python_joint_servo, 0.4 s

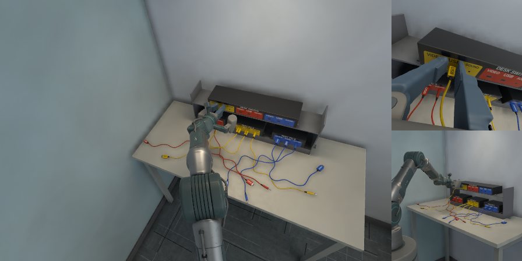R joints -28 45 77 -107 32 -59, 847 286 201, 94 -8 -32, -9 -100 0, 20. Torso joints 26. Base. Camera 151 27 945, 54 34 -77, 38 -91 -13
arm.servo_j([-0.484, 0.792, 1.338, -1.860, 0.563, -1.033])
arm.gripper.move(0.020)
torso.move(0.026)
base.move(0.000, 0.000, 0.000)

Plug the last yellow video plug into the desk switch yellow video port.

arm.servo_j([-0.489, 0.682, 1.437, -1.859, 0.490, -1.078])
